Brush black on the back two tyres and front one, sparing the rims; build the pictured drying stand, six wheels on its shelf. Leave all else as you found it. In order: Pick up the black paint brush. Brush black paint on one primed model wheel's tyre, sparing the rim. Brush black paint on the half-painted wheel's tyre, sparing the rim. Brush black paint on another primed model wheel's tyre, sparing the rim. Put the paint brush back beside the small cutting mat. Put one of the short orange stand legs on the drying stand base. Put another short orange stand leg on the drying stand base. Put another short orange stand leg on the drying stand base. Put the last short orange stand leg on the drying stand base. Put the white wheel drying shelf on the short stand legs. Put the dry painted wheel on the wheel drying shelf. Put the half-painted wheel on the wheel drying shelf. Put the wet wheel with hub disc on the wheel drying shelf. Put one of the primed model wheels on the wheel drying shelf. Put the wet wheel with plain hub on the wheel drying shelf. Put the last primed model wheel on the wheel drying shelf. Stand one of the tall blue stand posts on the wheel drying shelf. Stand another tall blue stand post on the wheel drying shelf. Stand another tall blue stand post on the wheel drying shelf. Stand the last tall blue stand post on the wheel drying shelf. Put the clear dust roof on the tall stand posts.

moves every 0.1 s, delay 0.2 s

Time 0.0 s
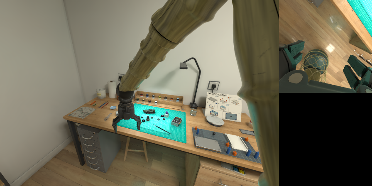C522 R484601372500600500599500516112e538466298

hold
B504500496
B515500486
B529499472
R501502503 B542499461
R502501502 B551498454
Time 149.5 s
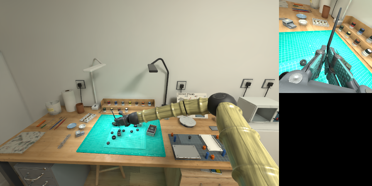C522 R456634435432550554562500578007e596558362

hold
hold
hold
hold
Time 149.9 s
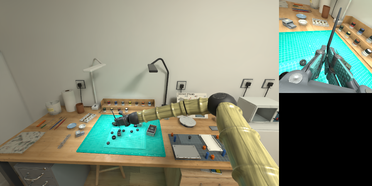C522 R456634435432550554562500578007e596558362

R499500501
R499502501
R500503500
R500500500
R500497500
hold
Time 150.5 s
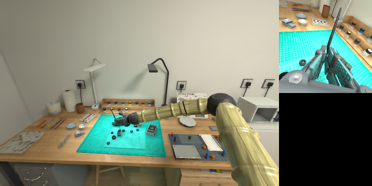C522 R456635436432550554562500578007e596559362

hold
hold
R499499499
R498499499
R498502500
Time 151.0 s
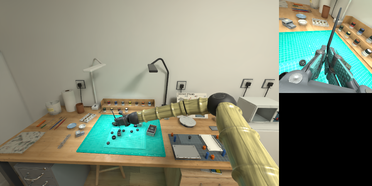C522 R456634436432550554562500578007e596558362

R499504500
R500500500
R500497500
hold
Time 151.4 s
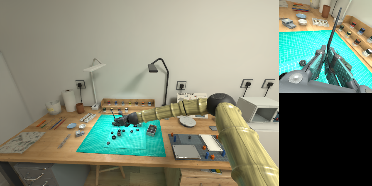C522 R455635436432550554562500578007e596559362

hold
hold
R499499500
hold
R499501500
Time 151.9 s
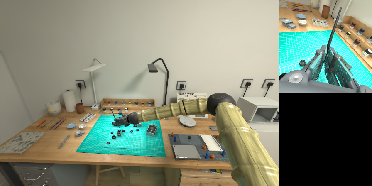C522 R455634436432550554562500578007e596558362

R499503500
R499501500
R500497500
hold
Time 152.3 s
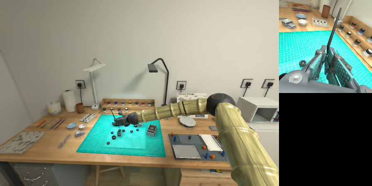C522 R455635436432550554562500578007e595559363

hold
hold
R498500500
R497500500
R498501500
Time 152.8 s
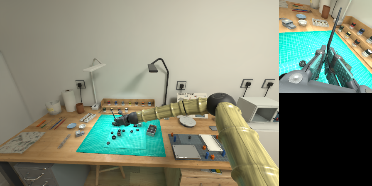C522 R455634436432550554562500578007e596558362

R500503500
R500500500
R500497500
hold
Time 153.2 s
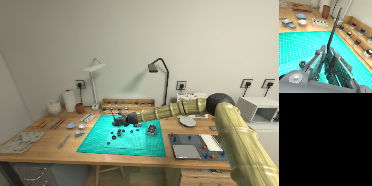C522 R454635436432550554562500578007e595559363

hold
hold
R499499500
R498499500
R498502500
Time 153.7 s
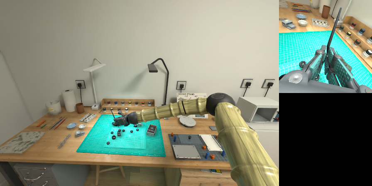C522 R454634436432550554562500578007e595558363

R499503500
R500500500e500499500
R501497500e500495499
R500497499e500495499
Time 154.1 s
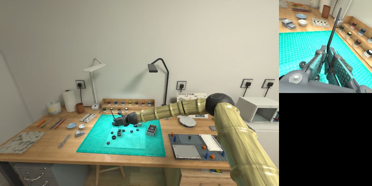C522 R454635436432550554562500578007e595559363

hold
hold
hold
R499500500
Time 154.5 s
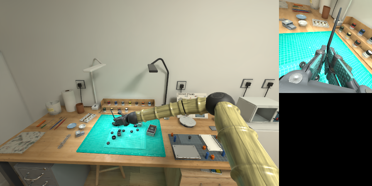C522 R454634436432550554562500578007e594558363

R498501499
R499502499
R500503500
R500500500
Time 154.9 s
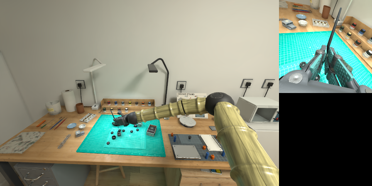C522 R454634436432550554562500578007e594558363

R500497500
hold
hold
hold
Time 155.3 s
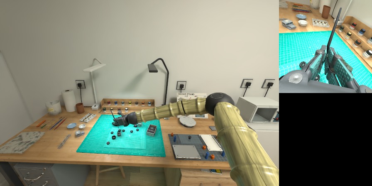C522 R454634436432550554562500578007e594558363

R498500499
R497500498
R498502499
R499503500
R500500500
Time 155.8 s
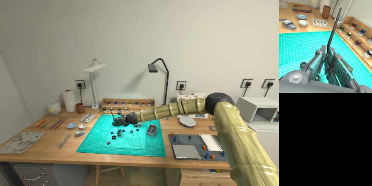C522 R453634436432550554562500578007e594558363

R500497499
R500497499
hold
hold
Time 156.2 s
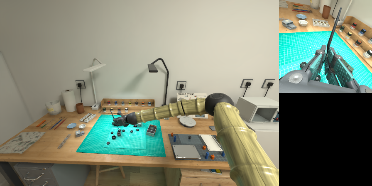C522 R453635436432550554562500578007e594559363

R499499500
R499499499
R499502499
R499503499
R500500500
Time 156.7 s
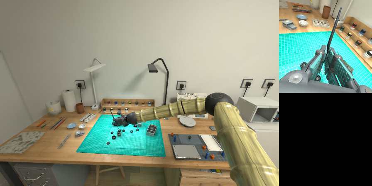C522 R453634435432550554562500578007e594558363

R500497500
hold
hold
hold
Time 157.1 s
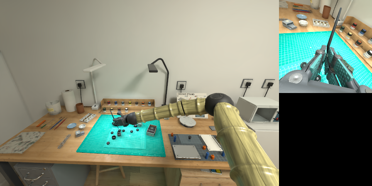C522 R453634435432550554562500578007e594559363

R500499499
R499499498
R499502498
R499504499
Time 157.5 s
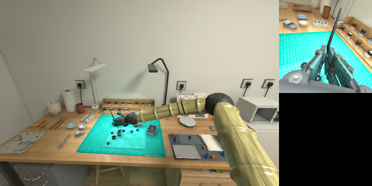C522 R453634435432550554562500578007e594558363

R500500500
R500497500
R500497500
hold
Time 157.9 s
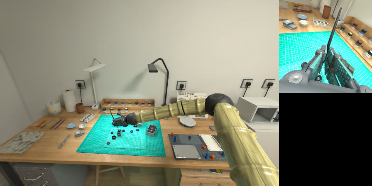C522 R453635435432550554562500578007e594559363

hold
hold
R499500499
R499500498
R499502498
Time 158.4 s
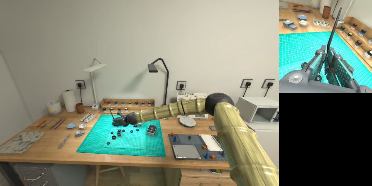C522 R453634435432550554562500578007e594559363

R500503499
R500501500
R500497500
hold
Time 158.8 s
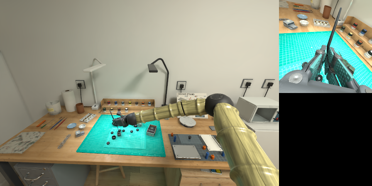C522 R452635434432550554562500578007e594560363

hold
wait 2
R500500499
R500501498
R500503499
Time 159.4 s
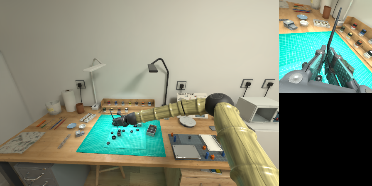C522 R453634434432550554562500578007e594559363

R499501500
R499498500
hold
R500498500
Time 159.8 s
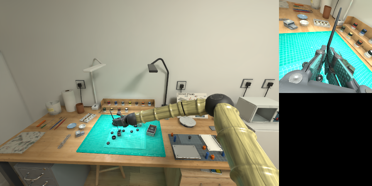C522 R453635434432550554562500578007e594560363

R500499500
hold
hold
R499500499
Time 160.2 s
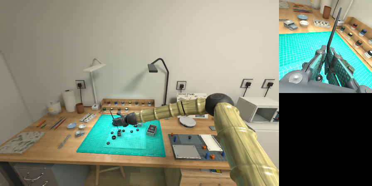C522 R452634434432550554562500578007e594559363

R499500498
R499502498
R500503499
R500500500
R500497500e500495499
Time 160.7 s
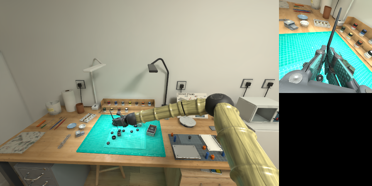C522 R452635434432550554563500578007e594560363

Re497495500
hold
hold
hold
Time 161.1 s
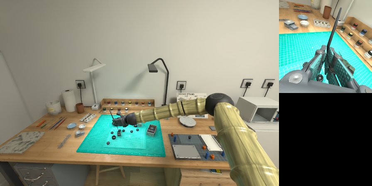C522 R452634434432550554562500578007e594559363

R500499499
R500499498
R500501499
R500503500
R500501500
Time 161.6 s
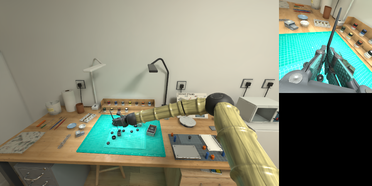C522 R452634433432550554562500578007e594558363

R500497499
hold
hold
hold
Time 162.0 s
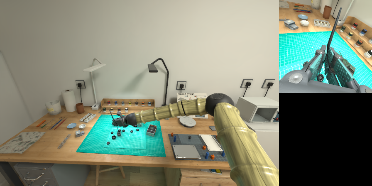C522 R453634433432550554562500578007e594559363

hold
R500500499
R500502499
R500503499
R500500500
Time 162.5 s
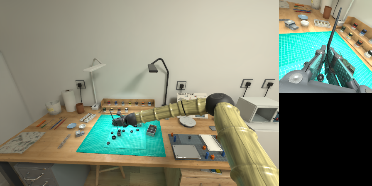C522 R453634433432550554562500578007e594559363

R500497500
hold
hold
hold
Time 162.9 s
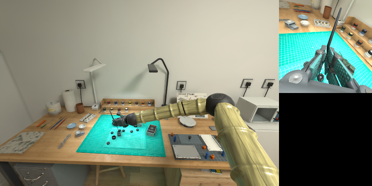C522 R453634433432550554562500578007e595559363

hold
R499499501
R499501501
R500503500
R500501500
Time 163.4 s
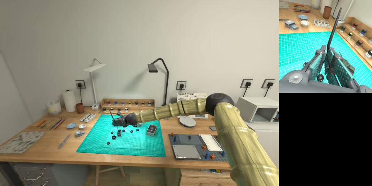C522 R452634433432550554562500578007e594559363

R500497500
hold
hold
hold
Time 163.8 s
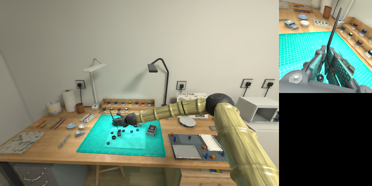C522 R452634433432550554562500578007e594559363

hold
R500500501
R500502501
R500503500
R500500500
R500497500
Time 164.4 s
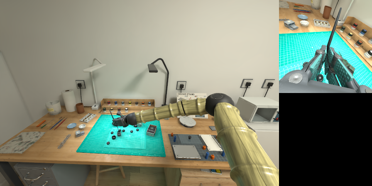C522 R453635434432550554562500578007e594559363

hold
hold
hold
R500499501
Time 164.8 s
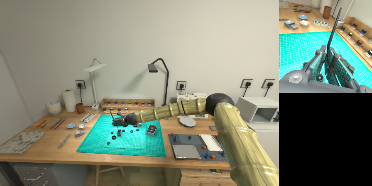C522 R453634434432550554562500578007e594559363

R499500502
R499502501
R500503500
R500500500
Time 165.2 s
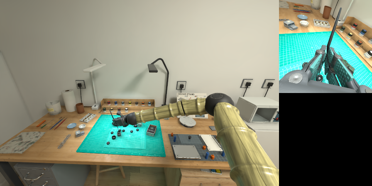C522 R452634434432550554562500578007e594559363

R500497500
hold
hold
R500499500
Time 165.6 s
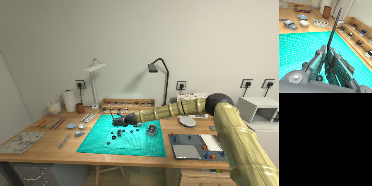C522 R453634434432550554562500578007e594559363

hold
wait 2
R500499497
R501499495
R501499496
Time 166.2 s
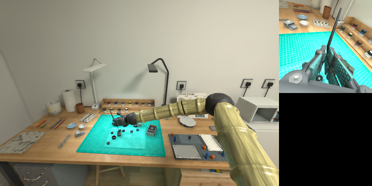C522 R453634434432550554562500578007e594559363

R500501498
R499503500
R500504500
R500501500
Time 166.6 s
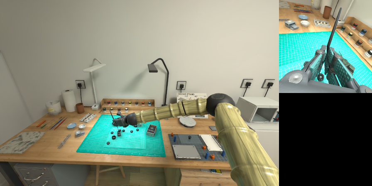C522 R453634433432550554562500578007e595559363

R500497499
hold
hold
hold
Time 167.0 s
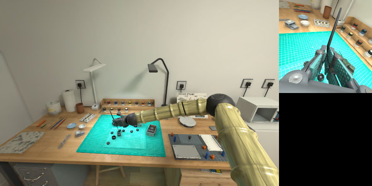C522 R453634433432550554562500578007e595559363

hold
R500500499
R500502499
R500503500
R500500500
R500497500
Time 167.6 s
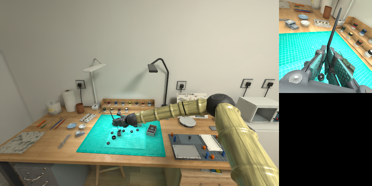C522 R453634433432550554562500578007e595560363

hold
hold
hold
R501499499
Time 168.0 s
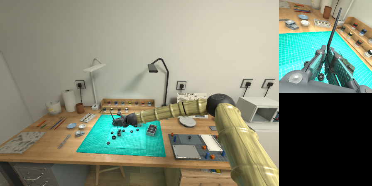C522 R453634433432550554562500578007e595559363

R502499498
R501502499e500500500
R500504500e498502501
R499500500
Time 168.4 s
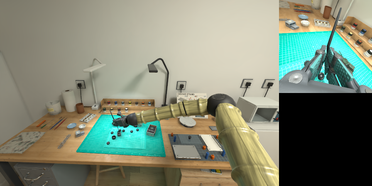C522 R454634432432550554563500578007e596559363

R500497500
hold
hold
hold
